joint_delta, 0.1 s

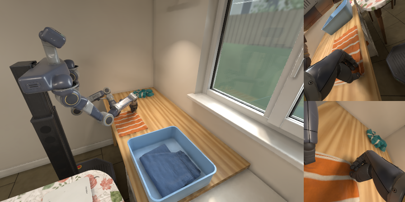R joints -23 41 -10 55 35 -66 -48, 525 133 817, 2 4 -100, 28 96 5, 6, tips 15 33 125, 21 54 126, 4 54 126, -12 56 122, -28 58 109. L joints -6 -2 12 109 39 -97 -72, 350 120 817, 2 -3 -100, -28 96 -4, 15, tips 14 -25 125, 21 -57 126, 4 -53 126, -13 -55 122, -28 -58 109. Torso joints 593. Base. Camera 208 -1024 1542, 37 81 -46, 91 -42 0

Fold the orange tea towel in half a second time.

R504492501503501499494494t500506500i500494498m500495499r500495500l500495500 L497499496491502510501485t501497500i500506500m500506500r500506500l501506500 B500500500
